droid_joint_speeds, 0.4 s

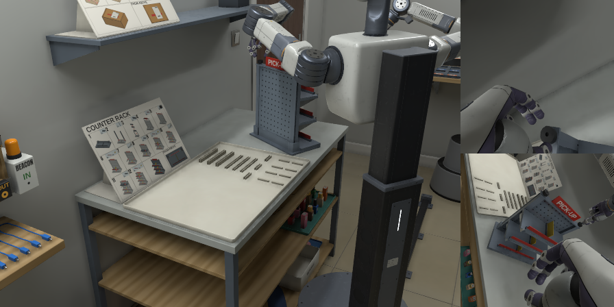R joints 113 83 -90 116 122 -75 -48, 426 -302 411, 20 -2 -98, 17 99 1, 13, tips 15 32 124, 23 61 125, 6 61 125, -10 40 66, -22 39 59. L joints 110 9 -104 61 75 -95 95, 694 97 393, -1 1 -100, -68 -74 0, 34, tips 15 -24 124, 23 -73 125, 6 -73 125, -10 -40 65, -21 -39 59. Torso joints 769. Base. Camera -1132 999 791, 85 -34 -40, -38 -92 -2

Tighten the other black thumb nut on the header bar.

[0.00, 0.00, 0.00, 0.00, 0.00, 0.00, 0.00, 0.86, 0.000, 0.000, 0.000, 0.000, 0.000, 0.000, 0.000, 0.000, 0.000, 0.000, 0.000, 0.000, 0.000, 0.000, 0.000, -0.07, 0.05, -0.01, 0.10, -0.06, 0.06, 0.10, 0.68, -0.001, 0.028, 0.005, 0.004, -0.006, 0.004, 0.000, -0.006, 0.003, 0.000, 0.000, 0.005, -0.001, 0.000, 0.005, 0.000, 0.000, 0.000, 0.000]
